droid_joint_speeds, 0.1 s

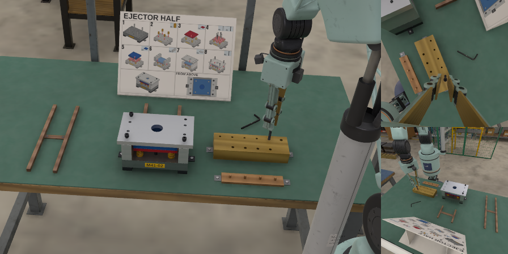R joints -7 32 123 2 25 -45, 647 82 119, -1 2 -100, 77 -64 -2, 22. Torso joints 163. Base. Camera -533 551 1069, 77 -14 -63, -14 -99 5

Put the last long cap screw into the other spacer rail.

[0.03, 0.05, 0.00, 0.04, -0.05, -0.08, 0.88, 0.000, 0.000, 0.000, 0.00]
